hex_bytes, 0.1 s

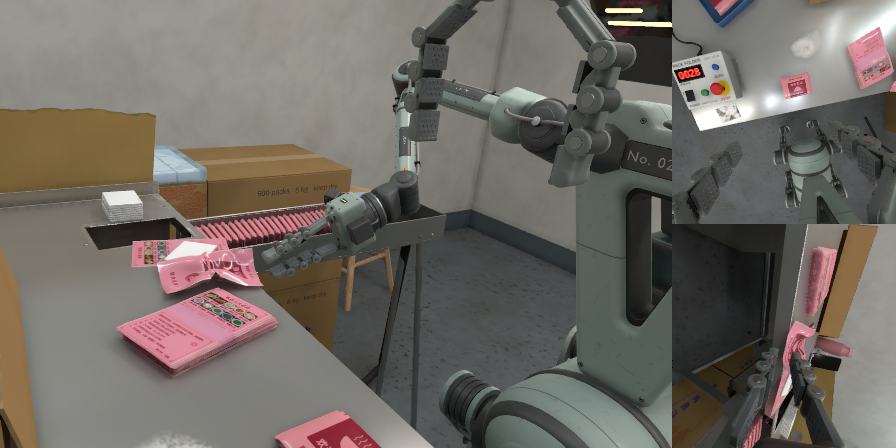R -60 354 782, -82 42 -39, -38 -91 -17, 20. L 111 76 366, 0 100 0, -57 0 83, 116. Camera 1121, 3 34 94, 100 -9 0

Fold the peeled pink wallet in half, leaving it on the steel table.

8038098487FE7D1817EA87FE806800800800800000
